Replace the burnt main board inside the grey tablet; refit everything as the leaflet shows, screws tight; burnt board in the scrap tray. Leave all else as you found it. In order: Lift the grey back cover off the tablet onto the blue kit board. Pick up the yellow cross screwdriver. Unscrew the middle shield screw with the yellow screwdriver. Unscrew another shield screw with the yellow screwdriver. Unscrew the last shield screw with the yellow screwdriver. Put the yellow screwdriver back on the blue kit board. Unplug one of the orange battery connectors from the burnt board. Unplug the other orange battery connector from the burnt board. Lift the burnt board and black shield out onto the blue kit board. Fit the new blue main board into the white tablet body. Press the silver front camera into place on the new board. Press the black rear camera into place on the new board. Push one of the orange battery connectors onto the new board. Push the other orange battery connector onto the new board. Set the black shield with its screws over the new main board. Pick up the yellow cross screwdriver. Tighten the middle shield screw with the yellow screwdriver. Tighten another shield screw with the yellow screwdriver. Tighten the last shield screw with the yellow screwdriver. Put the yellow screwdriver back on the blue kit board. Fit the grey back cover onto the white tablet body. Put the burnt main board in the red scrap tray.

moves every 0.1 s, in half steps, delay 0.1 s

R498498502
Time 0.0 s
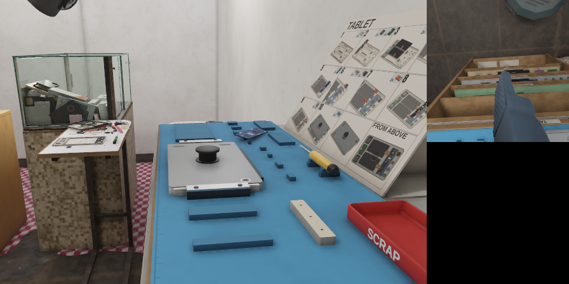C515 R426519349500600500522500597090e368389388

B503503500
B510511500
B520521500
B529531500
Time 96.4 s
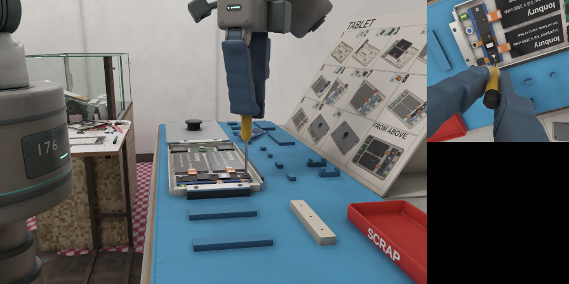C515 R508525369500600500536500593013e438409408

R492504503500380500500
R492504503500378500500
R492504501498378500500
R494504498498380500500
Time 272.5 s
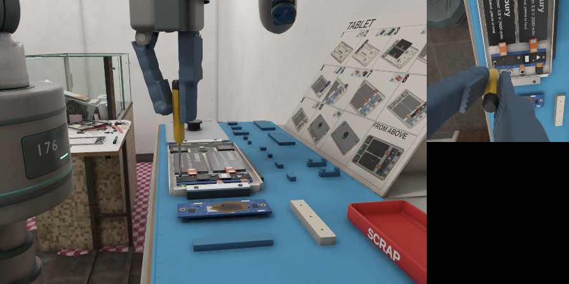C515 R485525364500600500596500473013e425400406

R500490504500468500500
R509496507500432500500
R519498511500398500500
R531498516500380500500
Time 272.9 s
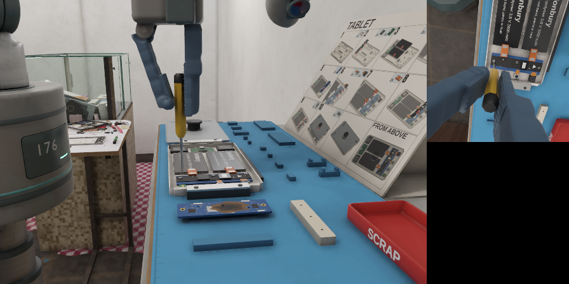C515 R487523365500600500600500509013e425399407

R543496517502378500500
R551498516502378500500
R555498516502378500500
R551498514500378498500
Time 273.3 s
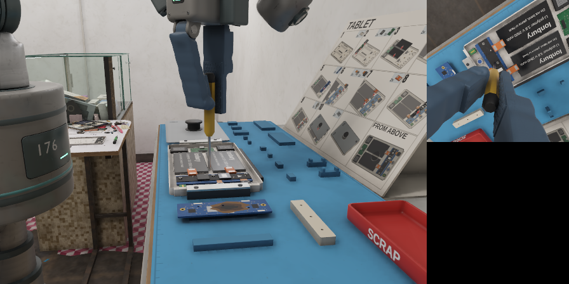C515 R496523368500600500555500583013e429402408

R545496512500378498500
R533496507500378500500
R520498504500378500500
R506498502500378500500
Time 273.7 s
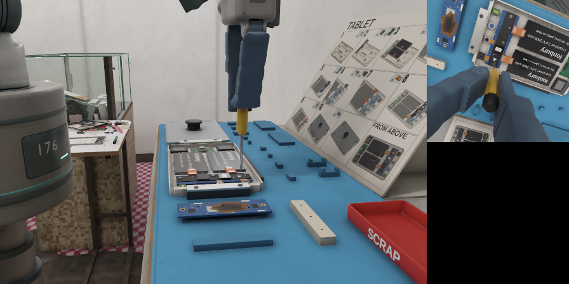C515 R505523369500600500469500595013e435406408

R496498500500378500500
R494500496498378500500
R496502496498386502500
R496502498498428502500
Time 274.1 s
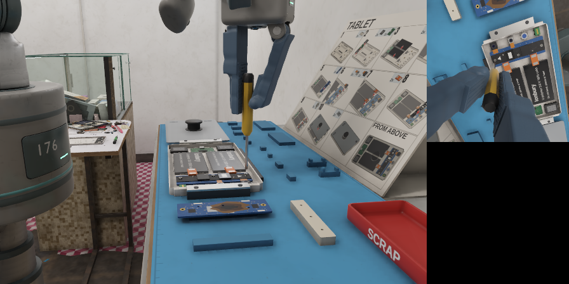C515 R505524369501600500407501536013e435406408

hold
R498496502500496500500
R498496502500498500500
hold
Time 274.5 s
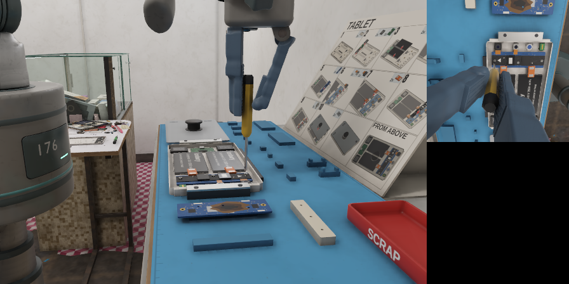C515 R505524368500600500401500515013e435407408

hold
R498504500
R498508500500508498500
R500506502500548498500
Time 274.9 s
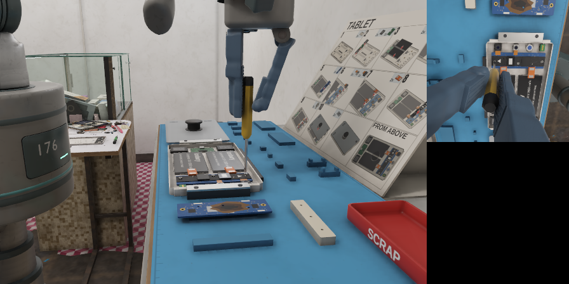C515 R505525368500600500401500515013e436407408

R502504506500592500500
R503504508500614500500
R503504508500618498500
R502504506502620498500
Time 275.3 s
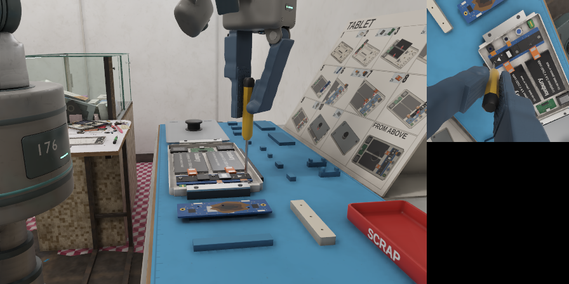C515 R506525369500600499431500572013e436408408

R504504506502620498500
R504504504502620498500
R504504504500618498500
R504504502500618498500
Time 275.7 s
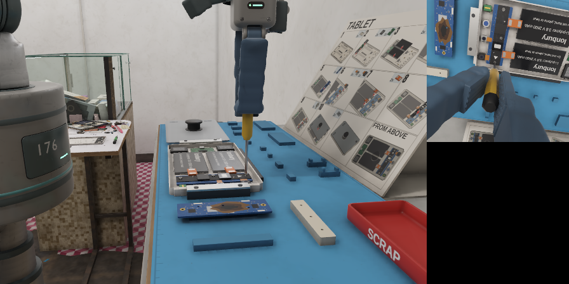C515 R507525369499600499510501599012e437408408

R504504500500620498500
R504504498502620498500
R502504498500620496500
R502504498500618498500
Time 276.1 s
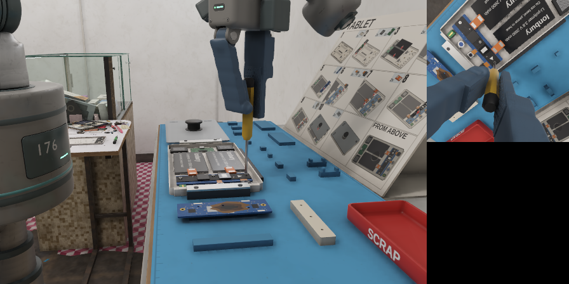C515 R508525368499600500582500557012e438409407

R500504498500618498500
R500504496500620498500
R498504496498620498500
R496504498500620498500
